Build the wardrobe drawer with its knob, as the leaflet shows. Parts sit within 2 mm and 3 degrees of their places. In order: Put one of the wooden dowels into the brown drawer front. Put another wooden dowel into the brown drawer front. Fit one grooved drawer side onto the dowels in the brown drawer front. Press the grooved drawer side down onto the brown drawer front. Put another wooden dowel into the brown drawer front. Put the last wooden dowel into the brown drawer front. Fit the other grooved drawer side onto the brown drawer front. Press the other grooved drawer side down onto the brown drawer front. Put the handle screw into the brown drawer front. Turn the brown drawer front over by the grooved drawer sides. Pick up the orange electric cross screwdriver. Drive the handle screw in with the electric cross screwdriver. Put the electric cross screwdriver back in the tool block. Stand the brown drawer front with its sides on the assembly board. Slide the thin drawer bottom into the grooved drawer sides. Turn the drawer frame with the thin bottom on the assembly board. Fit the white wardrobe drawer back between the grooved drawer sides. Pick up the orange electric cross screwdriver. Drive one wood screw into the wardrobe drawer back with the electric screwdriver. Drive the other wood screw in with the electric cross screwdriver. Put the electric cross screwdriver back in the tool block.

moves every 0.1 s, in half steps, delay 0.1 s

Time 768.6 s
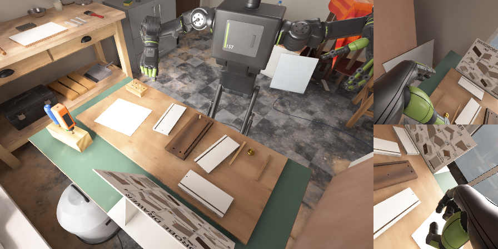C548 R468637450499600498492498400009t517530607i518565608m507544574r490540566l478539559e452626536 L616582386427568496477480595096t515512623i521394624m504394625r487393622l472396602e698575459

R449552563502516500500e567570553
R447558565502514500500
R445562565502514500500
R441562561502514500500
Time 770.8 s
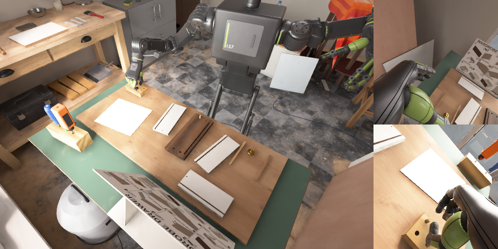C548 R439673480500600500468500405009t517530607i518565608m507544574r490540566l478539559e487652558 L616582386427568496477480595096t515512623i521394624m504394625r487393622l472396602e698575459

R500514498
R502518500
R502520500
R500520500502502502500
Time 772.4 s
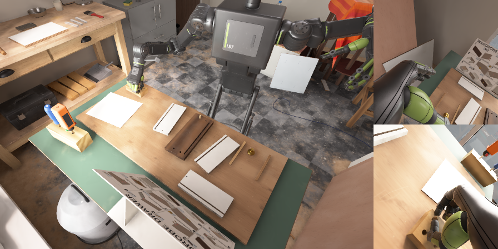C548 R440680479499600500467500406001t517535607i519557608m507544574r490540566l478539559e490653558 L616582386427568496477480595096t515512623i521394624m504394625r487393622l472396602e698575459

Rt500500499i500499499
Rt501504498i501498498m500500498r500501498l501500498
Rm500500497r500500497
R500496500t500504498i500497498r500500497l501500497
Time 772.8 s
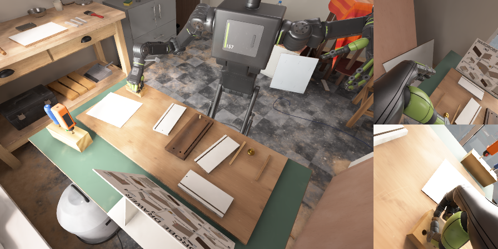C548 R440680479499600500467500406000t518534606i519554608m507544574r490540566l479539559e490653558 L616582386427568496477480595096t515512623i521394624m504394625r487393622l472396602e698575459

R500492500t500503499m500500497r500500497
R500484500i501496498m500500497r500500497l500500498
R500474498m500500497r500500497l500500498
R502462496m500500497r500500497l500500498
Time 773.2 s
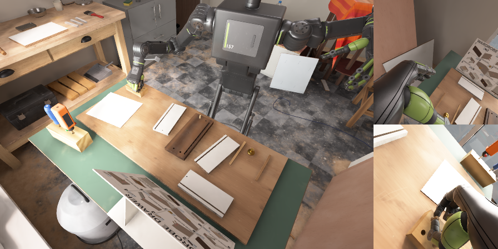C548 R440678479499600500467500406000t518535606i519554607m507544570r490540562l479540556e489653558 L616582386427568496477480595096t515512623i521394624m504394625r487393622l472396602e698575459

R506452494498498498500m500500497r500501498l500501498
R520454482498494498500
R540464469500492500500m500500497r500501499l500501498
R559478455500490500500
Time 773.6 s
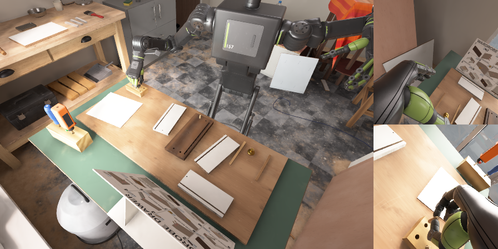C548 R442669478500600500469499405000t518535606i520554607m507544566r490540559l478540553e485651558 L616582386427568496477480595096t515512623i521394624m504394625r487393622l472396602e698575459

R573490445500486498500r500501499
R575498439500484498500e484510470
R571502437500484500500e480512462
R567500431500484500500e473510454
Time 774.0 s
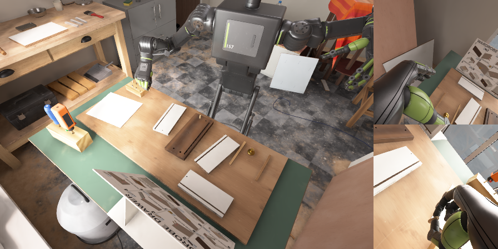C548 R459666465500600500480500402000t518535606i520554607m507544564r490542558l478541552e481652551 L616582386427568496477480595096t515512623i521394624m504394625r487393622l472396602e698575459

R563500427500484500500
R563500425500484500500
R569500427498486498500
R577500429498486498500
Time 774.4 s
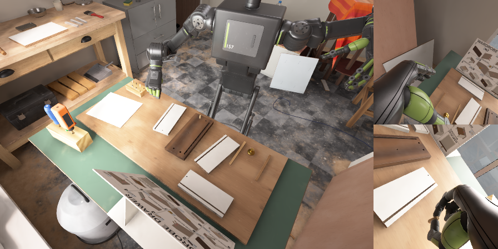C548 R472666451499600501491501400000t518535606i520554607m507544564r490542558l478541552e475653540 L616582385427568496477480595096t515512623i521394624m504394625r487393622l472396602e698575459

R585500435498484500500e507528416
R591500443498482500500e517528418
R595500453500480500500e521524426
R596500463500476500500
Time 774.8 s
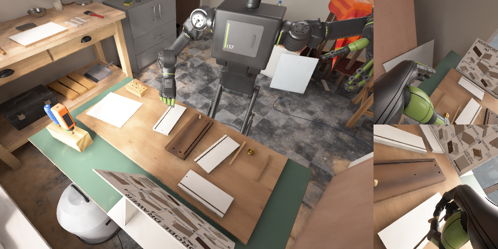C548 R490667436500600500503500400000t518535606i520554607m507544564r490542558l478541552e476659522 L616582385427568496477480595096t515512623i521394624m504394625r487393622l472396602e698575459

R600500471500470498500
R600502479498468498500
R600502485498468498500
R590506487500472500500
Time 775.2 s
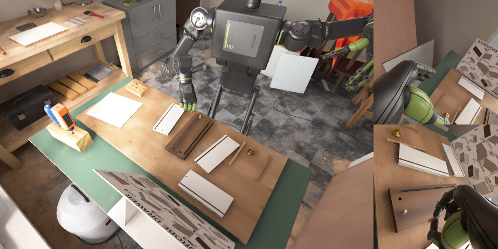C548 R512667429500600500524500403000t518535606i520554607m507544564r490542558l478541552e481662509 L616582385427568496477480595096t515512623i521394624m504394625r487393622l472396602e698575459

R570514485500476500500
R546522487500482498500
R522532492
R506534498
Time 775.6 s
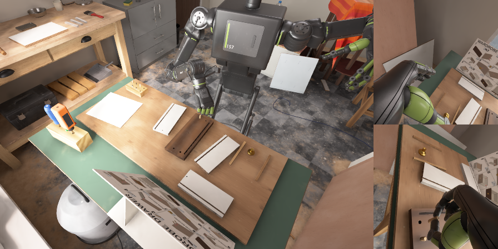C548 R529670426499600500541501409000t518535606i520554607m507544564r490542558l478541552e487664501 L617582385427568496477480595096t515512623i521394624m504394625r487393622l472396602e698575459

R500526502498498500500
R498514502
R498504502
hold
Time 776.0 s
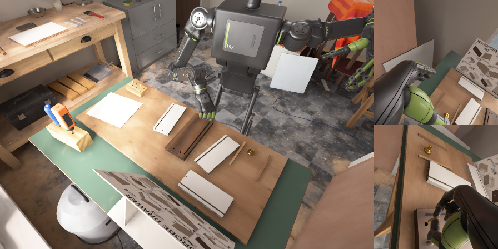C548 R530676425500600500543500410000t518535606i520554607m507544564r490542558l478541552e487665504 L616582385427568496477480595096t515512623i521394624m504394625r487393622l472396602e698575459

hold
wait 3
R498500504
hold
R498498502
